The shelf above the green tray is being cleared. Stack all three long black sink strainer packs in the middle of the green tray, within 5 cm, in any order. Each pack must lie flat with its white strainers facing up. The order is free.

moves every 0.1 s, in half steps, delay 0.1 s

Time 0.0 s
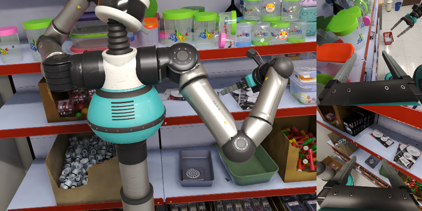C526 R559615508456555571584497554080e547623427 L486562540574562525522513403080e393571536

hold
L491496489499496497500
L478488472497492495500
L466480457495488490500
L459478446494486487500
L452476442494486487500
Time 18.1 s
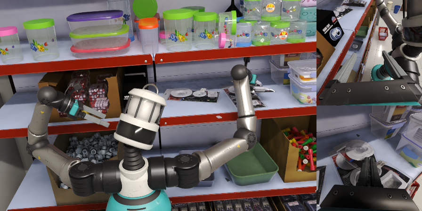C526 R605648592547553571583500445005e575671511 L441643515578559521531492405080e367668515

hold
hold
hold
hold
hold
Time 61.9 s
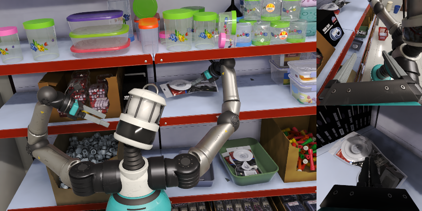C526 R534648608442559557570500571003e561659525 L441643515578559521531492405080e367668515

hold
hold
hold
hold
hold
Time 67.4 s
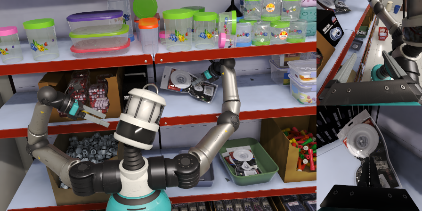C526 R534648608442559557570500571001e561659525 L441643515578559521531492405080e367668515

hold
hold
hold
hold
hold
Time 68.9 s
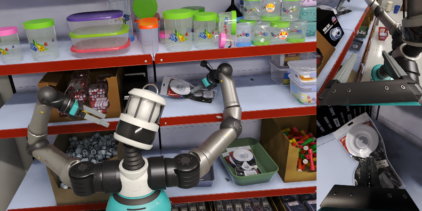C526 R533660609444561556570500571008e564666524 L441643515578559521531492405080e367668515

R500506500498500499540
R500504500500500500540
R500502500501500498540
R498502499499500497540
hold
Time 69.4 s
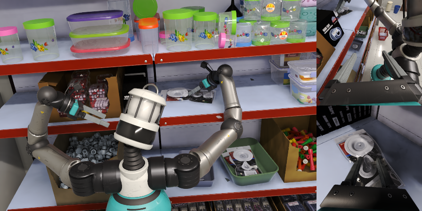C526 R533660609444561556570500571049e565667524 L441643515578559521531492405080e367668515

hold
R500500500
hold
hold
R503496499
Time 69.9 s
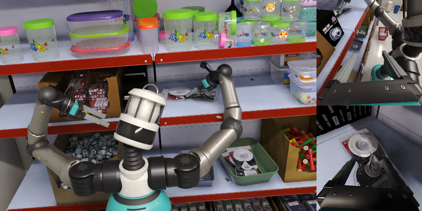C526 R533661609444562555570500571080e564666524 L441643515578559521531492405080e367668515

R509478492501500503500
R516460482503500503500
R529466470504500506500
R537484464506500506500
R527498475
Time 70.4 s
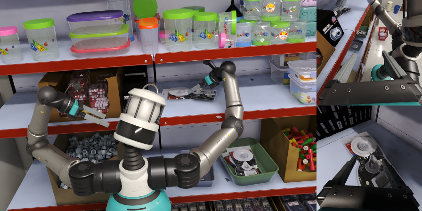C526 R537654605443559557570500571080e566665522 L441643515578559521531492405080e367668515

hold
hold
hold
hold
hold
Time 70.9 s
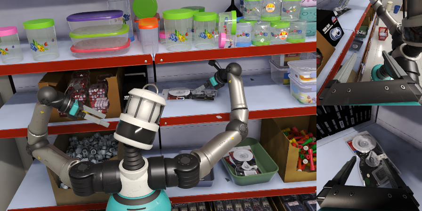C526 R540654602442557558570500571080e569666519 L441643515578559521531492405080e367668515

hold
hold
hold
hold
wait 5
R500502500 L500494500
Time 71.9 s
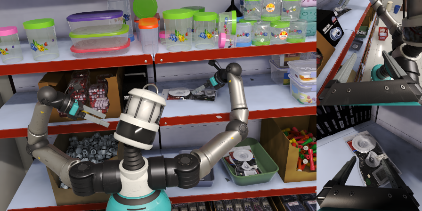C526 R540654602442558558570500571080e569666519 L441643515578559521531492405080e367668515

Re506496494 L500486500e503486503
Re512492489 L500478500e501476503
Re513490487 L500470500e500470500
Re513488487 L500468500e498466499
Re513488487 L500466500e500464500
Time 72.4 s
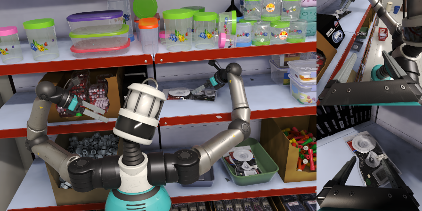C526 R540654602442558558570500571080e571664517 L441636515578559521531492405080e367662515

Re511484485 L500466500e500464500
Re511486487 L500470500e499470497
Re508488490 L500472500e500472500
R500498500 L500478500e503478503
L500490500e502488501
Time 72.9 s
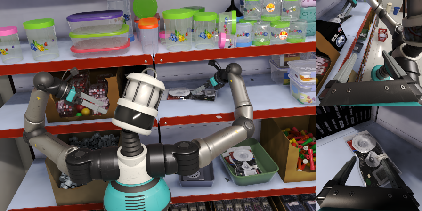C526 R540654602442557558570500571080e574660514 L441628515578559521531492405080e367653516

hold
R500500500
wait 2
R490500511500492500500
R480500523498484499500
R473502531497480497500
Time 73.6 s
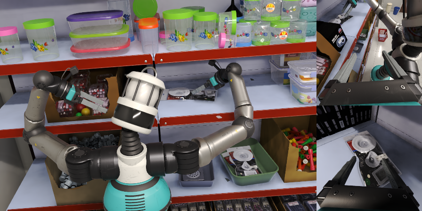C526 R539654603441558556569500573080e573660515 L441628515578559521531492405080e367653515

R470502532497478495500
R468504534497476495500
R468512534497478495500
R478528522499486497500
R494544506
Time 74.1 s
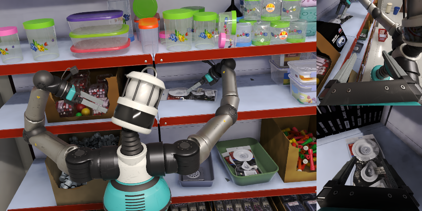C526 R531656612432561541552500585080e558652530 L441628515578559521531492405080e367653515

R504548501
R502538501
R500524500498500499500
R502520501
hold
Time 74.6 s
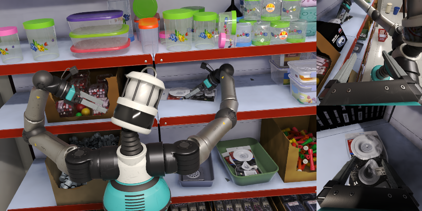C526 R530663613431560541550499586079e559657529 L441628515578559521531492405080e367653515

hold
hold
hold
hold
hold
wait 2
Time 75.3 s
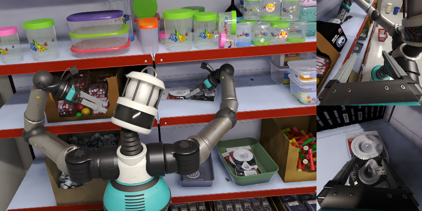C526 R530663613431560541550499586079e559657529 L441628515578559521531492405080e367653515

R502522501
R502526501497500497490
R503526505497500497490
R504526506496502494490
R502526507496502494490
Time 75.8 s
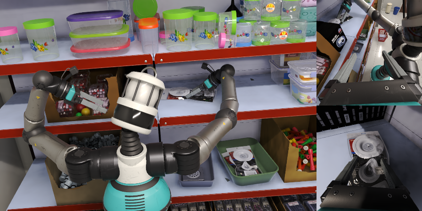C526 R531663612430559540550500587070e559658529 L441628514578559521531492405080e367653515

R501526504497502495490
R501526504497500495490
R503526503495500496490
R504526506495502496490
R506526506496502494490
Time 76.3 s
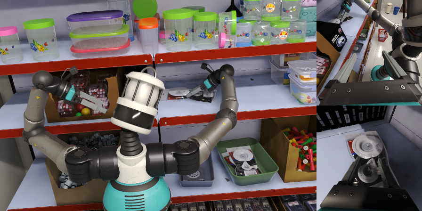C526 R530663612430559540550500587049e560658529 L441628515578559521531492405080e367653515

R506526506496502494490
R506526506496502494490
R505526504496500494490
R505526504496500494490
R505526504496500494490
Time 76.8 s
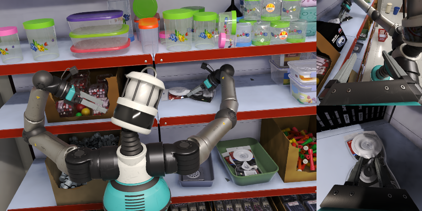C526 R530663612430559540550500587034e559658529 L441628515578559521531492405080e367653515

R506526502496502494490
R504526501496502494490
R503526503495500496490
R503526503495500496490
R503524503495500496490
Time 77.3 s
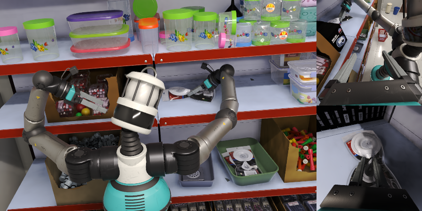C526 R530663612430559541550499587021e560658529 L441628515578559521531492405080e367653515

R503506503495502496490
R504486501495502496490
R502462501497500497492
R503442499498500499493
R506434496501500503493
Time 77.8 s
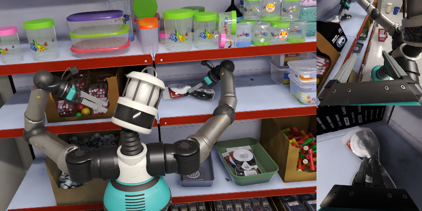C526 R531658613431561540550500586012e558654530 L441628515578559521531492405080e367653515

R509442492503500503494
R508464496501500503495
R503488499499500502495
R499500502500500500500
hold
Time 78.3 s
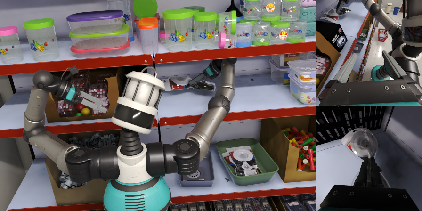C526 R532648612430559540550500587008e553644532 L441628515578559521531492405080e367653515

hold
hold
hold
hold
hold
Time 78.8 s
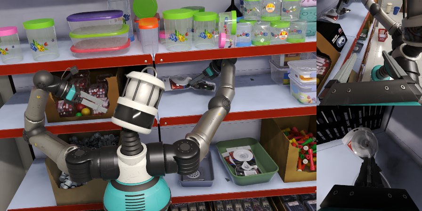C526 R532648612430559541550500587008e553644532 L441628515578559521531492405080e367653515

hold
hold
hold
hold
hold
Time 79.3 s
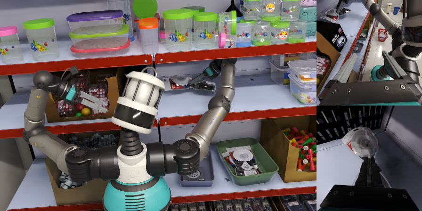C526 R532648612430559541550500586008e553644532 L441628515578559521531492405080e367653515

hold
hold
hold
hold
hold
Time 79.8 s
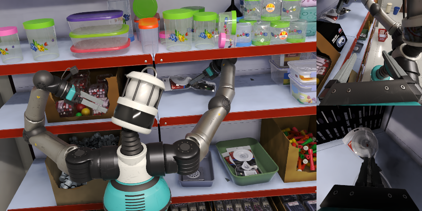C526 R532648612430559541550500586008e553644532 L441628515578559521531492405080e367653515

hold
hold
hold
hold
hold
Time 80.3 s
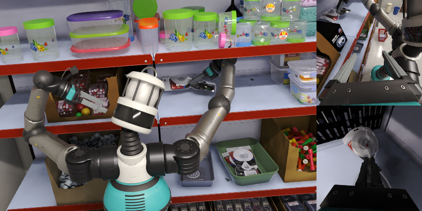C526 R532648612430559541550500586008e553644532 L441628515578559521531492405080e367653515

hold
hold
hold
hold
hold
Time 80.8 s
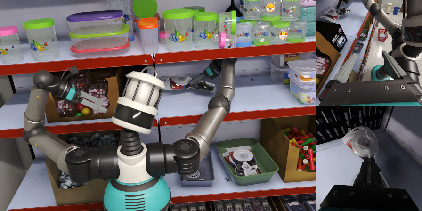C526 R532648612430559541550500586008e553644532 L441628515578559521531492405080e367653515

hold
hold
hold
hold
hold
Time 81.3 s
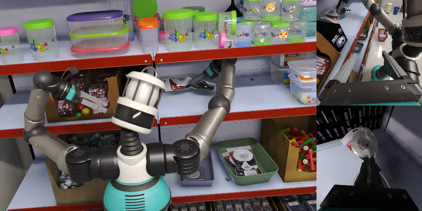C526 R532648612430559541550500586008e553644532 L441628515578559521531492405080e367653515

hold
hold
hold
hold
hold
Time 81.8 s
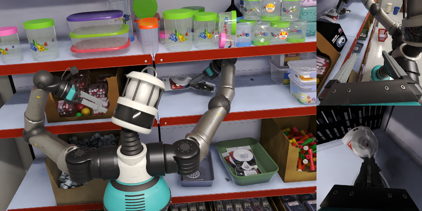C526 R532648612430559541550500586008e553644532 L441628515578559521531492405080e367653515

hold
hold
hold
hold
hold
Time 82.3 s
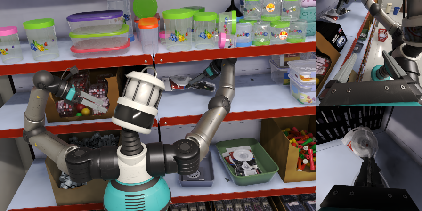C526 R532648612430559541550500586008e553644532 L441628515578559521531492405080e367653515

hold
hold
hold
hold
hold
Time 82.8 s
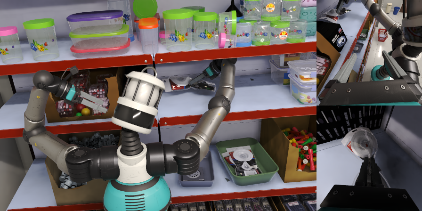C526 R532648612430559541550500586008e553644532 L441628515578559521531492405080e367653515

hold
hold
hold
hold
hold
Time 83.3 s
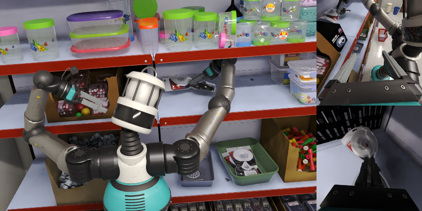C526 R532648612430559541550500586007e553644532 L441628515578559521531492405080e367653515

hold
hold
hold
hold
hold
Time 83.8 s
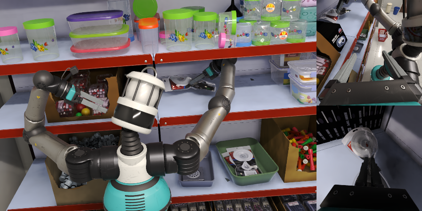C526 R532648612430559541550500586007e553644532 L441628515578559521531492405080e367653515

hold
hold
R502500494502500501500
R513502475506494502500
R526504452508486503500
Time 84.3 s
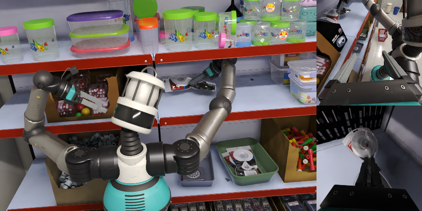C526 R533648610429558541549499587007e556647530 L441628515578559521531492405080e367653515

R535502433509484505500
R535502419509484505500
R536502404507486504500
R536500396505488504500
R533498393503490505500
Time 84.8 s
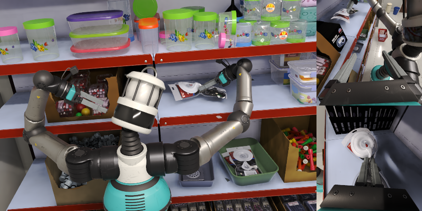C526 R542648590423553536539493592007e570656519 L441628515578559521531492405080e367653515

R529498394501492504500
R529498394501494504500
R529498394500496506500
R527498391
R525500392499498504500
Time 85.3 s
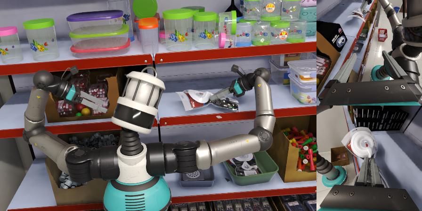C526 R550648561419549533534494594007e583660493 L441628515578559520531492405080e367653515

R526508395497500501500e503444362
R527518397498506499500e488452365
R530536402499512497500
R529556413496516492500
R528578435494522485500
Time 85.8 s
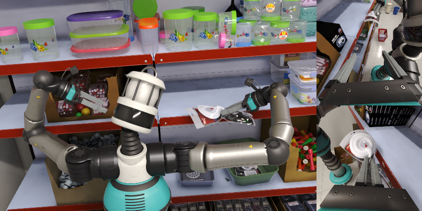C526 R557654533422550537540495591007e583648455 L441628515578559521531492405080e367653515

R526596460494526481500
R521606486492528479500
R515606505492528479500
R512608521490530478500
R513608530489532477500
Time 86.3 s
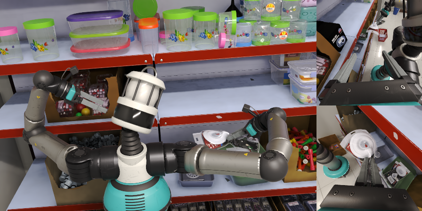C526 R563684528446566552563491577007e573646434 L441628515578559521531492405080e367653515

R517604539489532482500
R520600547490532486500
R524594554489534490500
R528588562490536492500
R535580573493536496500
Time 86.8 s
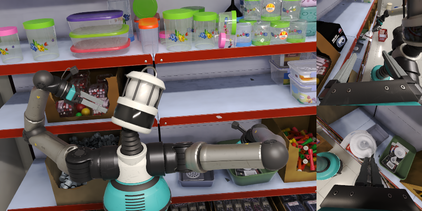C526 R568711541472578556582490556007e578640446 L441628515578559521531492405080e367653515

R541570579496536499500
R543558586499536502500
R548548592503536505500
R551536595506534508500
R554528598508534509500
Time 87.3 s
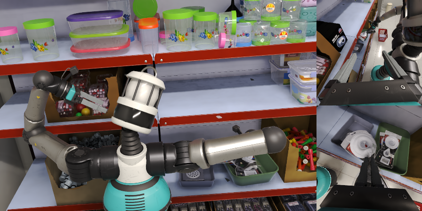C526 R580727565488578562596493528007e585647469 L441628515578559521531492405080e367653515

R557522601510532509500
R559520602511532510500
R558520599514532509500
R559522597515532507500
R557528597515530507500
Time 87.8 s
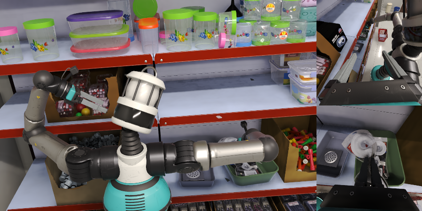C526 R593733588498571570600501502007e586664482 L441628515578559521531492405080e367653515

R555538590515530505500
R541558562513524498500
R528574537511518493500
R516572516506510494500
R509562505504506495500
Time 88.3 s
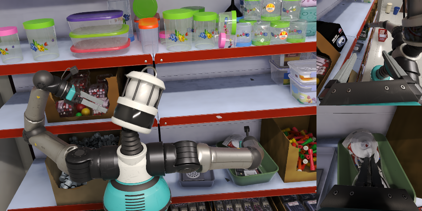C526 R603748605513563577598502482007e577685498 L441628515578559521531492405080e367653515

R506550500
R502544501501500498540
R502530501501500498540
R500520500500500500540
R502514501500500500540
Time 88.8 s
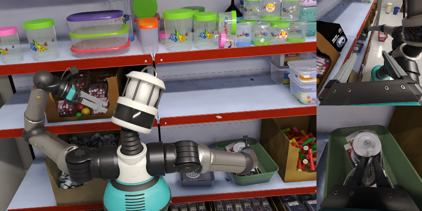C526 R604760605516561577598500480030e571694503 L441628515578559521531492405080e367653515

R500514500500500500540
R500514500500500500537
R500512500
R498512499
R500510500
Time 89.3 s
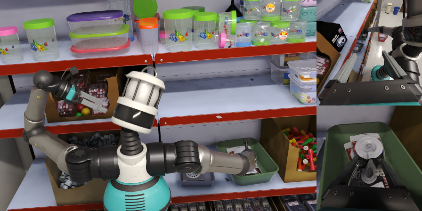C526 R604763605515561577598500480075e568697505 L441628515578559521531492405080e367653515

R500506500
R500502500
hold
hold
hold
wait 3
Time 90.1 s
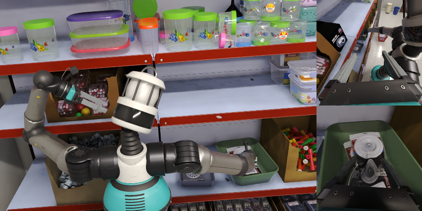C526 R604764605515562577598500480080e567698505 L441628515578559521531492405080e367653515

hold
hold
hold
hold
hold
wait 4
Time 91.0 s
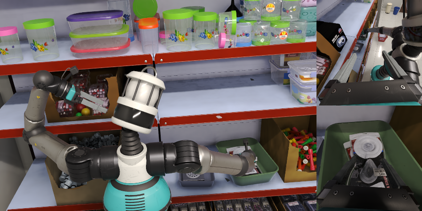C526 R604764605515561577598500480080e567698505 L441628515578559521531492405080e367653515

hold
R501476498
R499452491
R497436478499500502500
R493432464497500503500
